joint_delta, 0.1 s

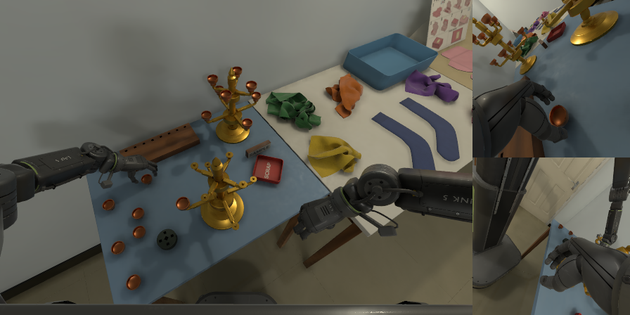R joints 78 71 -114 128 -81 42 116, 293 -181 182, 0 0 -100, -26 97 0, 20, tips 13 23 105, 20 56 105, 5 56 106, -8 34 55, -18 33 50. L joints 60 46 -106 51 -29 37 85, 533 329 39, 0 0 -100, -52 85 0, 54, tips 13 -6 105, 20 -73 106, 6 -73 106, -8 -34 55, -18 -32 50. Torso joints 871. Base. Head 0 54. Camera 126 0 731, 58 0 -81, 0 -100 0

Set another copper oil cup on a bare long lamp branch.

R500500500500500500500501t500500500i500500500m500500500r500500500l500500500 L473475518451513512472501t500500500i500500500m500500500r500500500l500500500 B500500500 E501500
